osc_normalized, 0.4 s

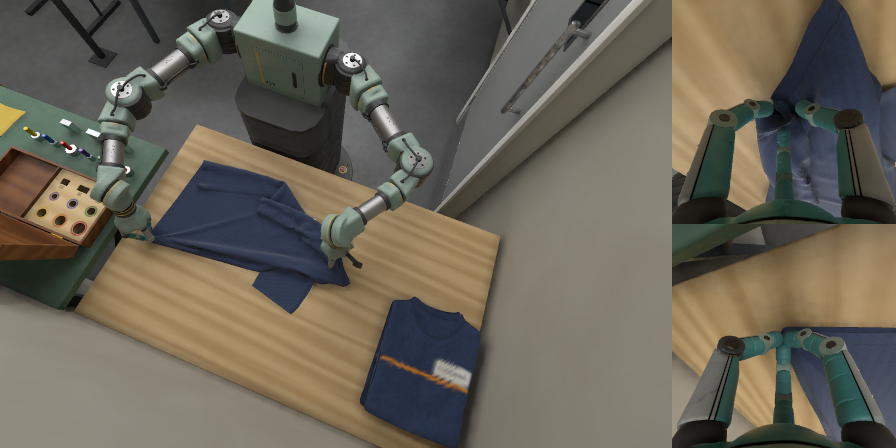R 712 -242 821, 26 2 -97, -69 71 -17, 2, tips 0 -10 144, 8 4 143, -8 3 143. L 536 362 835, 0 0 -100, 100 9 0, 31, tips 0 24 147, 20 -11 147, -20 -12 147. Base. Camera 774 414 1822, -32 -8 -94, -36 93 4

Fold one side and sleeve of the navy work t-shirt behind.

[0.000, 0.000, 0.000, 0.000, 0.000, 0.000, 1.00, 0.000, 0.000, 0.000, 0.000, 0.000, 0.000, 0.000, 0.000, 0.000, 0.000, 0.000, 0.000, 0.000, 0.000, 0.000, 0.75, 0.000, -0.027, -0.012, -0.034, 0.020, -0.018, 0.038, 0.017, -0.018, 0.000, 0.000, 0.000]
